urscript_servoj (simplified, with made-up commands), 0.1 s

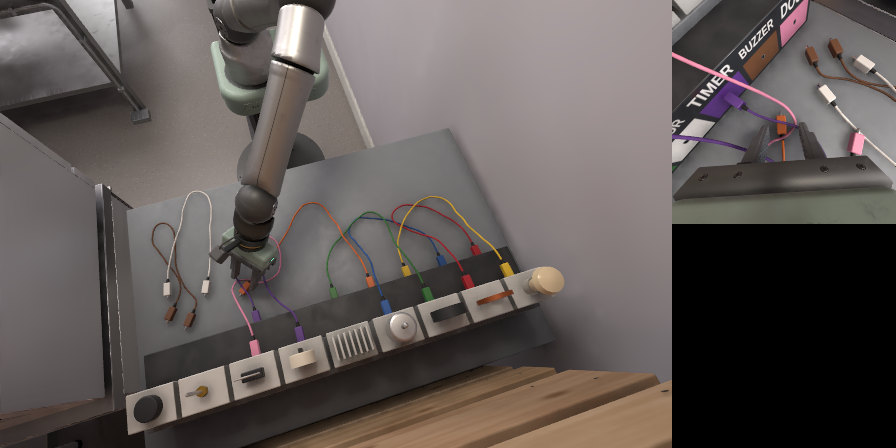R joints -28 50 -49 100 38 21 14, 651 -144 38, 36 -38 -85, -74 -67 -1, 41. Torso joints 470. Camera 873 6 804, -35 10 -93, 29 96 0
servoj([-0.4889, 0.8733, -0.8533, 1.7412, 0.6570, 0.3735, 0.2495])
rq_move(159)
set_torso([0.470])

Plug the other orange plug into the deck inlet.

servoj([-0.4909, 0.8770, -0.8573, 1.7413, 0.6574, 0.3760, 0.2560])
